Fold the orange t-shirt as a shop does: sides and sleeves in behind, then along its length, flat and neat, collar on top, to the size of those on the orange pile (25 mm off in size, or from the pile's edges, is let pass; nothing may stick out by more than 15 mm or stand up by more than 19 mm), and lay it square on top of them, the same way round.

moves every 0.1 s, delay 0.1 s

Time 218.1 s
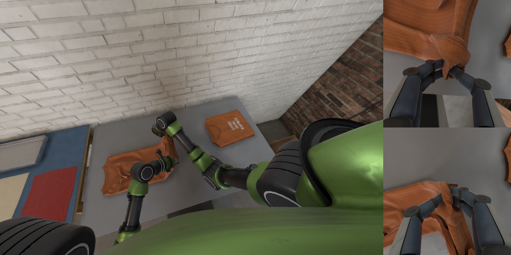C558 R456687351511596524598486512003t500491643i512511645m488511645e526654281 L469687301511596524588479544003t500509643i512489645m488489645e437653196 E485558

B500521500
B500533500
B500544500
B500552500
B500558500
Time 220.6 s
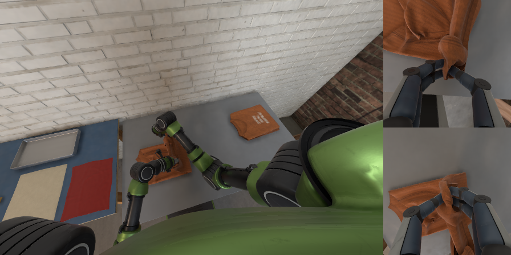C558 R453684352511596524598486512003t500491643i512511645m488511645e523651282 L466684303511596524587479544003t500509643i512489645m488489645e434650197 E485558

hold
hold
hold
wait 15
R500499499 L500500499
R497500498 L497500498500500499500
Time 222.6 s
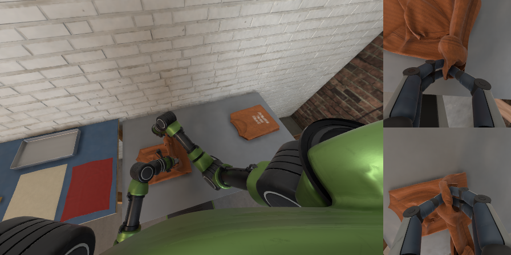C558 R453684352511596524598486512003t500491643i512511645m488511645e523651282 L466684303511596524587479544003t500509643i512489645m488489645e434650198 E485558

R492501497500500499500 L493501497499500499500
R486502495500501497500 L486502495498500498500
R480504494500501496500 L480504494497501497500
R475507492501501495500 L475507493496501495500
R472509492501501495500 L472510492496501495500
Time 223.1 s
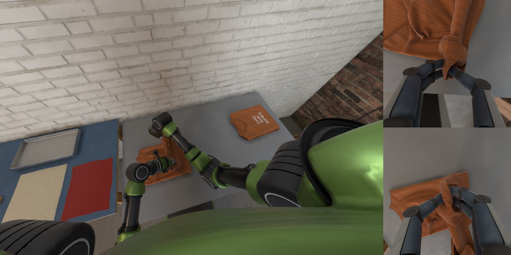C558 R448685351514596524598483512003t500491643i512511645m488511645e520650283 L462685301513597522587478544003t500509643i512489645m488489645e437650197 E485558

R471512491501501495500 L471512492496501494500
R472513491501501495500 L472513492496501494500
R474515492500501495500 L474515493496501494500
R476516493500501495500 L476516493496501495500
R477519493500501495500 L477519494496501495500
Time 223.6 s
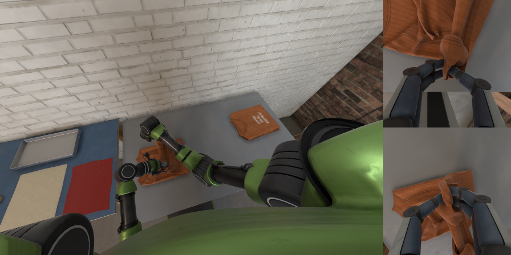C558 R438690348522595524596475510003t500491643i512511645m488511645e512647285 L451690299522596516586473544003t500509643i512489645m488489645e447650199 E485558

R479521493500501495500 L479521494496501495500
R480524493500501496500 L480524494497501495500
R482526494500501496500 L482526494497502495500
R484526495500502496500 L484527495497502496500
R487524496 L487525496497501496500
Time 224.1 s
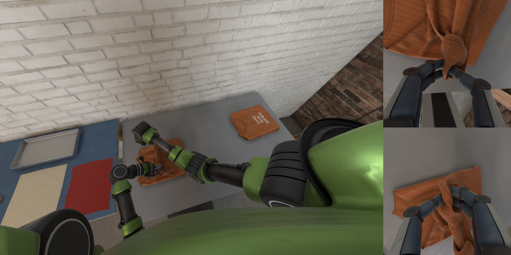C558 R429699346529593523595469509003t500491643i512511645m488511645e504642287 L443699296529595512584469544003t500509643i512489645m488489645e452652205 E485558

R491520497500501498500 L490521497498501497500
R494516497500500498500 L494516497
R497510497500500499500 L497510499499500499500
hold
L500502499
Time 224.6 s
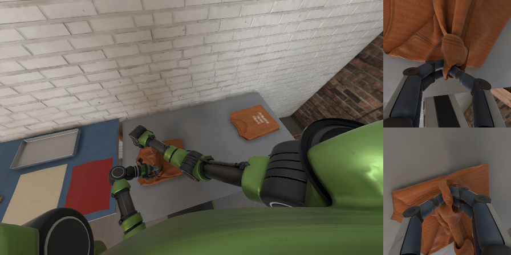C558 R426707345532592523594465508003t500491643i512511645m488511645e498639289 L439706295533594509583467544003t500509643i512489645m488489645e453653210 E485558

L501500499500500500500
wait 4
R502499500
hold
hold
R500501500 L500501499
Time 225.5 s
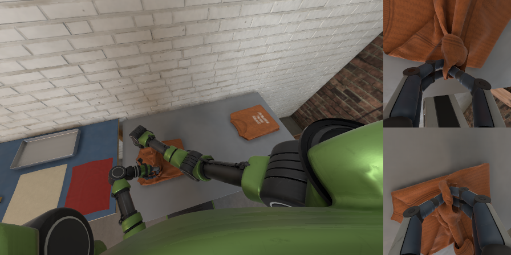C558 R426707345532592523594466508003t500491643i512511645m488511645e498639289 L439707296533594509583467544003t500509643i512489645m488489645e452653210 E485558

R499503499 L499503499
R497505498 L497506498500501500500
R496508497 L495509497
R494510497500499501500 L494511496
R494513497 L493513496501501500500
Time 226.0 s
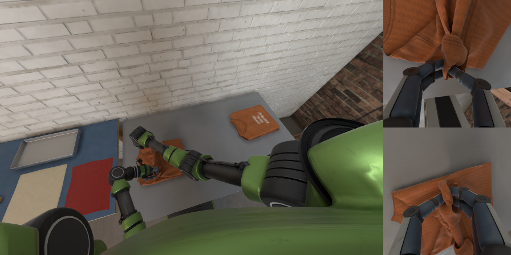C558 R425709345532592523594466508003t500491643i512511645m488511645e497638289 L438709295533594509584467544003t500509643i512489645m488489645e452653211 E485558

R493514497 L493515496
R494515497500499501500 L493516497501501500500
R494516497499499501500 L493516497
R494516497499498501500 L494516497500501501500
R495515497 L495515497500501501500
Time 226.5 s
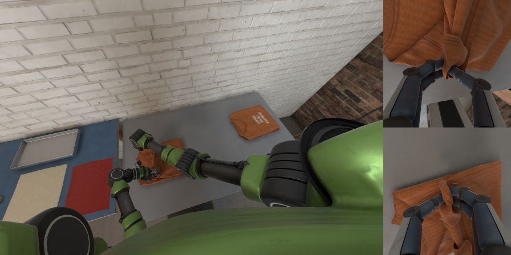C558 R422715344531592523594466509003t500491643i512511645m488511645e494635290 L435715294534594509584466542003t500509643i512489645m488489645e452654213 E485558

R497513497499499501500 L496514497
R498510498500499502500 L497511498501501500500
R499508498 L498508498
hold
L500502499
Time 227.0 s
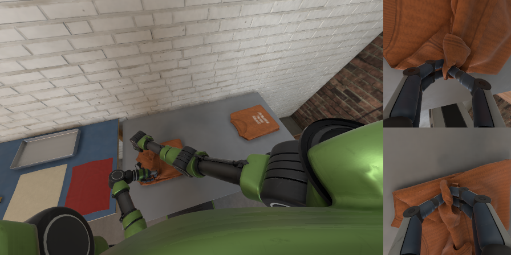C558 R420720343529593523594468511003t500491643i512511645m488511645e491633292 L433720293533594509585466541003t500509643i512489645m488489645e452654215 E485558

hold
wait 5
R500499499 L500499499
Rt500506498i500494498m500494498 Lt500494497i500506498m500506498
Rt500499501i500500499m500500499 L499499499t500501500i500499500m500501500
R500499499t500492503i500505501m500505501 Lt500507502i500495501m500495501
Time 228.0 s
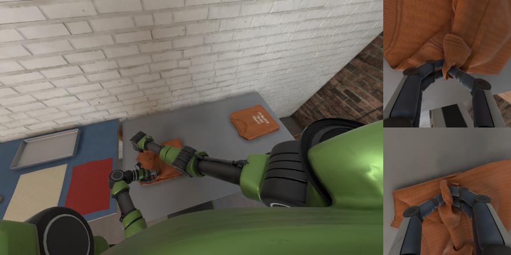C558 R420720343529593523594468511003t500491643i512511645m488511646e491633292 L433720293533594509585466541003t500509643i512489645m488489645e452654215 E485558

Rt500491502i500506501m500506501 Lt500508502i500494501m500494501
Rt500491502i500506501m500506501 Lt500508502i500494501m500494501
Rt500496501i500503501m500503501 Li500497501m500497501
Rt500497500i500504500m500503500 L501499499t500504501i500496501m500497501
Lm500498500
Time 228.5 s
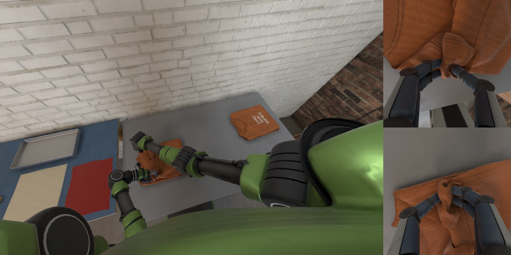C558 R420720343529593523594468511019t500481646i512517646m488517647e491632292 L432720293533594509585466541018t500518645i512483646m488483647e452654215 E485558

R500498499t500496500i500504500m500504500 L500499499t500504500i500496500m500496500
Rt500497500
R499498499 L500499499
L500499499
Rt500497500i500503500m500503500 Lt500503500i500497500m500497500
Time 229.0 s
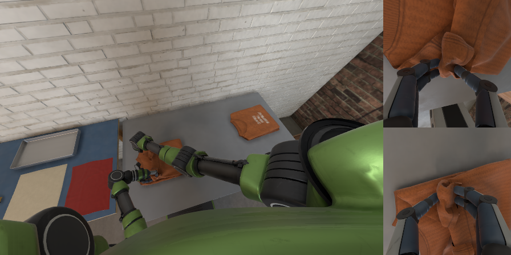C558 R419720343529593523594468511027t500477645i512521646m488521647e490632292 L432720293533594509585466541027t500523645i512479647m488479647e452654215 E485558

L500499499i500497500
Ri500503500 Lt500502500
hold
Rt500497500i500503500m500503500 Lt500503500i500497500m500497500
R500499499 L500499499
Rt500498500 Lt500502500
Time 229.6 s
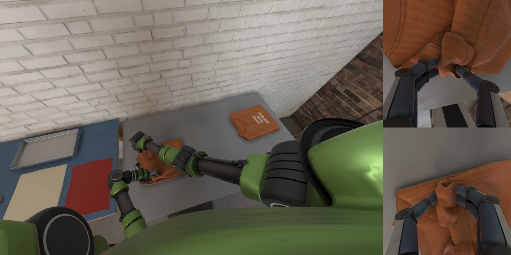C558 R419720343529593523594468511033t500474646i512524646m488524647e490632292 L432720293533594509585466541033t500526646i512476647m488476647e452654215 E485558

hold
Rt500498500i500503500m500503500 Lt500502500i500497500m500497500
R500498499 L500499499
Rt500498500 Lt500502500
hold
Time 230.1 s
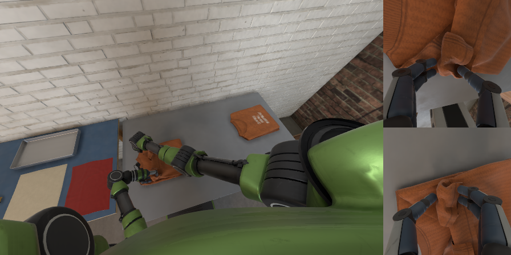C558 R419720343529593523594468511041t500471646i512528647m488529647e490631292 L432720293533594509585466541040t500529646i512472647m488472647e452654215 E485558

Rt500497500i500503500m500503500 Lt500503500i500497500m500497500
hold
L500499499
R500499499
Rt500497500i500503500m500503500 Lt500503500i500497500m500497500
hold
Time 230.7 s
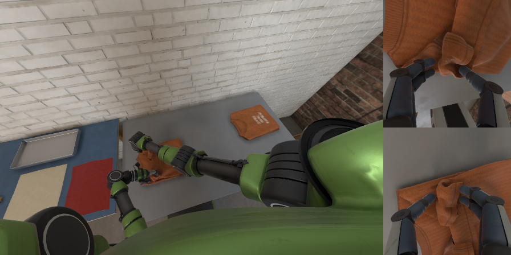C558 R419720343529593523594468511047t500468646i512531647m488531647e489631292 L431720293533594509585466541046t500532646i512469647m488469647e452654216 E485558

hold
L501499499
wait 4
R501495500499500502500t500492500i500508500m500508500 L501495499499501502500t500508500i500492500m500492500
R501490500498500504500t500483500i500517500m500516500 L501491499499501505500t500517500i500483500m500484500
R502484500497500508500t500482500i500518500m500518500 L501485500498500508500t500518500i500482500m500482500
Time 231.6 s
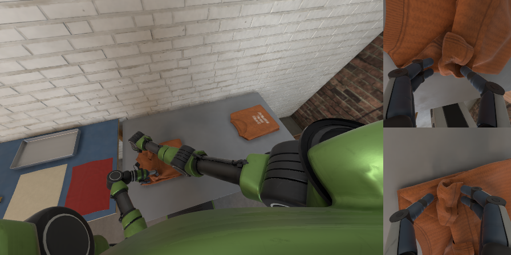C558 R418720343529593523594468511054t500464646i512535647m488535647e489631292 L431720292533594509585466541053t500536646i512465647m488465647e452654216 E485558

R502480499497500511500 L502480500497500512500
R503479499496500514500i500507500 L503479500496500515500m500493499
R504480499495500516500 L504480499496500517500
R506484499494499518500t500499500 L505484500496501518500t500501500
R507488500494499518500 L506488501496501519500i500499500
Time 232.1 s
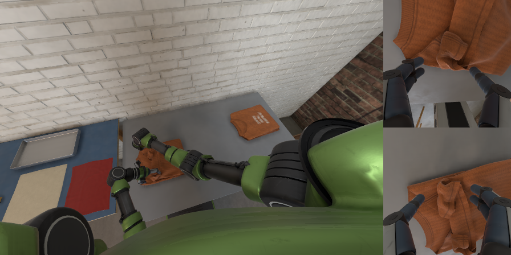C558 R418713343515597518598483512089t500447646i512553647m488552647e499639289 L431713292518598505589482542088t500553646i512448647m488448647e453653210 E485558

R510491501494499519500 L509492503497502520500
R512493501494498519500 L512494504497502520500
R516495502494498519500 L516495505498502520500
R518496502494498518500 L518496506498502519500
R519497502494499517500 L519497506499502518500
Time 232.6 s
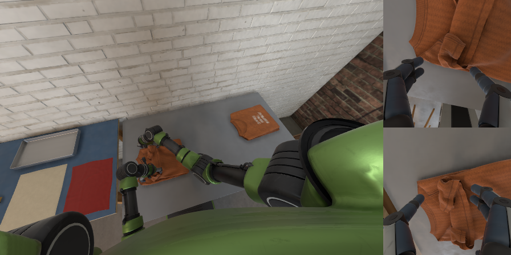C558 R421710343490599510599509514090t500446646i512553647m488552647e512646287 L434710293492600499591508540089t500554646i512447647m488447646e447652204 E485558

R518497502495499516500 L519498507499501516500
R515498502495499513500 L517498506499501513500
R512499502497499510500 L513499504499501510500
R508499501 L509499502
R505500500499500503500
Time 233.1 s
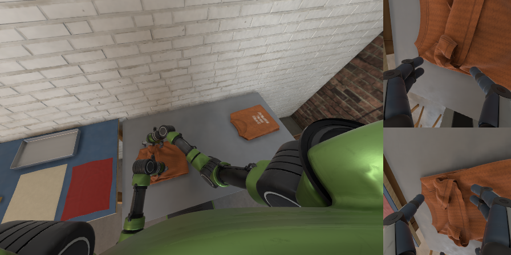C558 R427709344470595503595529515090t500446646i512553647m488552647e521650284 L439709296471596497588528538089t500554646i512447647m488447646e438653205 E485558

hold
hold
R501499499
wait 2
R500501499 L500502499
R500503500499500500500 L500504498
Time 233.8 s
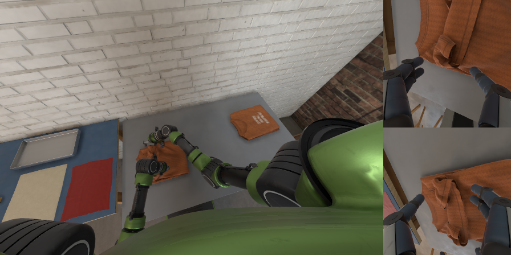C558 R428709344468595502594532514090t500446646i512553647m488552647e522651284 L440709296469595497588530537089t500554646i512447647m488447646e437653205 E485558

R498506501499499500500 L500508496
R497508502498499499500 L501510495500499500500
R496511502498499499500 L500513495
R495512502497499499500 L499514494
R494513502 L498515494
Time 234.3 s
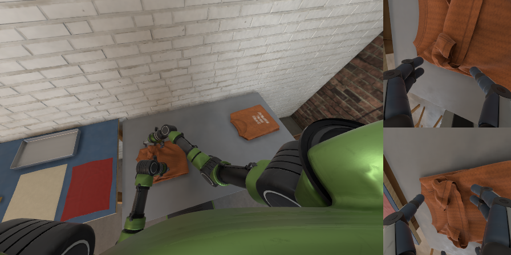C558 R427711345468595500594531515090t500446646i512553647m488552647e520650286 L440712295469595497588530538089t500554646i512447647m488447646e437653204 E485558

R492512502 L497514494
R491512501 L495513494
R491510500 L494512494
R492508499 L494509495
R494506499500500500500 L495506497
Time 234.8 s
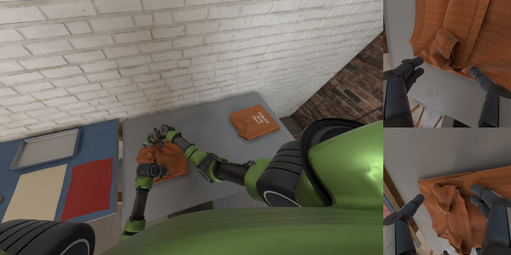C558 R423716345469595497594531514090t500446646i512553647m488552647e516647290 L439718293469595497587530538089t500554646i512447647m488447646e437652202 E485558

R496503499 L497504498
hold
hold
hold
hold
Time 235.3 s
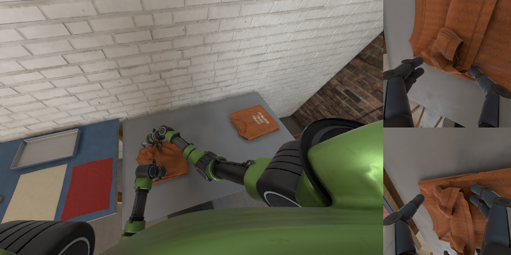C558 R422718345469595497594531514090t500446646i512553647m488552647e514646291 L437720292469595497587530538089t500554646i512447647m488447646e438652202 E485558

hold
R500500499 L500499499
R500500498 L498499499
R499501497 L497499498
R498501497 L495499497
R497502496 L494499497
R495501496 L493500497501500500500
R494501496 L492500497
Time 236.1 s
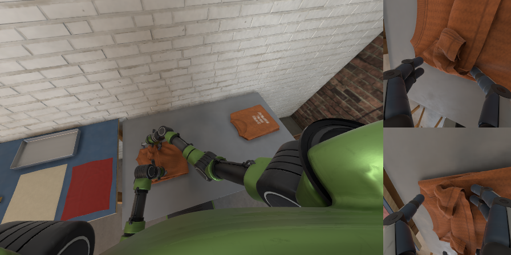C558 R421719344469595497594531515090t500446646i512553647m488552647e514646291 L436720292469595497588530538090t500554646i512447647m488447646e439652201 E485558

R494500496 L492500496
R494499496 L492499496
R493498496 L493498496
R493498497 L493497496
R493497497 L494497497
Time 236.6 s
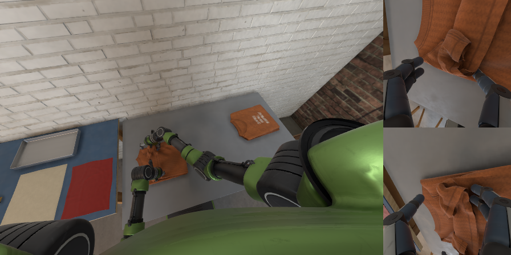C558 R418719343469595497594531514090t500446646i512553647m488553647e512645291 L432720291469595498588530538090t500554646i512447647m488447646e441651200 E485558

R494498497 L495497497
R496498497 L496498498
hold
hold
hold
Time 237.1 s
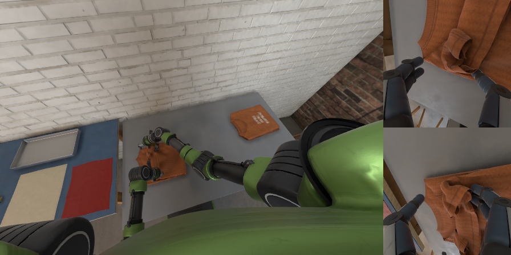C558 R416719342469595497594531514090t500446646i512553647m488553647e511645291 L430719290469595497588530538090t500554646i512447647m488447646e442651200 E485558

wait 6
Lt500500499
hold
hold
R500498499 L500498499
R499497499 L499496499
R498495498 L498494499t500499501
R496493497499500500500 L497493498
R495492496 L496492498
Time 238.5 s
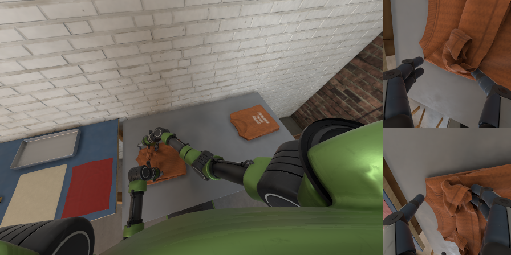C558 R415718342469595497594531514090t500446646i512553647m488553647e511645291 L430718290469595498588530538090t500555645i512447647m488447646e443651199 E485558

R494491495 L494491497499500500500
R494490495 L493490497
R493490496 L493490497
R493491496 L492491497
R492491496 L492491497
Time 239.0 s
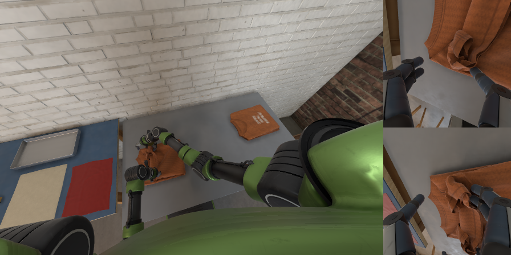C558 R413715341469595496594531514090t500446646i512553647m488553647e510644291 L427715289469595497588530538090t500554646i512447647m488447646e444651199 E485558

R492492496 L491491497
R492492496 L491492496
R493493496 L492493496
R493493497 L492494496
R494495497 L494495497
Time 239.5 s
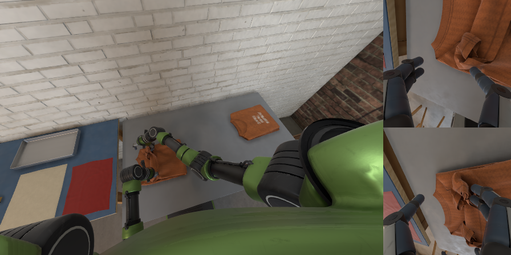C558 R410712339469595496594531514090t500446646i512553647m488553647e508644291 L424712288469595497588530538089t500554646i512447647m488447646e447651200 E485558

R496496498 L495496498
hold
hold
hold
hold
